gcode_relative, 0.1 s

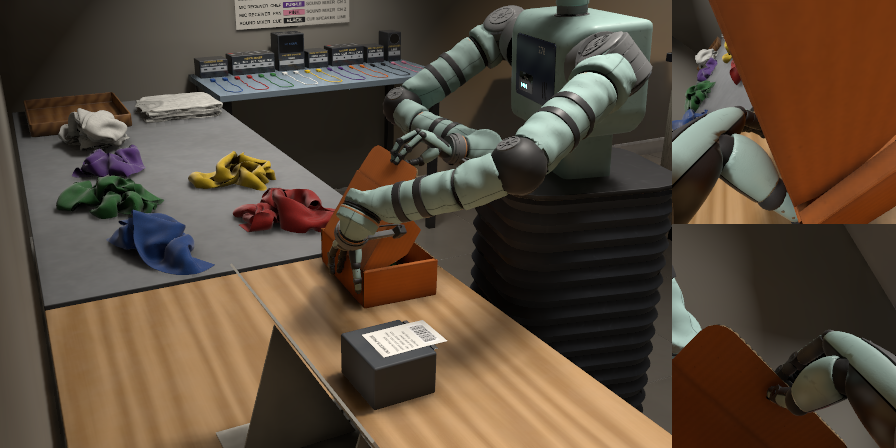R 394 85 252, 87 15 -47, 46 9 88, 0, tips 13 33 103, 18 44 106, 3 45 105. L 514 150 40, 0 0 -100, -24 97 0, 81, tips 13 10 103, 18 -88 105, 3 -90 105. Base. Camera 768 1468 686, -16 -92 -37, -98 18 -2

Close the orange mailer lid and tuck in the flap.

T1 G91 G1 X-3.5 Y-0.7 Z-4.8 A0.7 B-3.6 C0.0 S0.0
T2 G91 G1 X0.0 Y0.0 Z0.0 A0.0 B0.0 C0.0 S80.0
T2 M100 (thumb) 0.1 -0.6 1.4
